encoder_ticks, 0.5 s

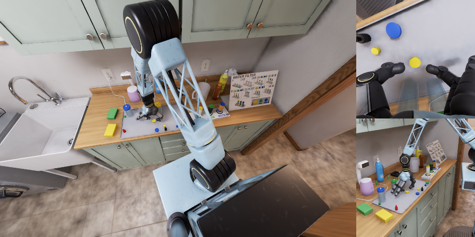R joints -14 36 -2 120 2 25 -42, 604 127 933, 0 0 -100, 59 80 0, 49, tips 0 -37 159, 30 125 157, 0 35 161, -30 125 157. Torso joints 592. Camera 5 173 1733, 53 -24 -81, -41 -91 0
1884,2457,2031,3408,2071,2328,1568,49,0,-37,159,30,125,157,0,35,161,-30,125,157,592

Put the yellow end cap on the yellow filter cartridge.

1887,2478,2033,3408,2071,2305,1568,34,0,-29,158,30,125,157,0,27,160,-30,124,157,592
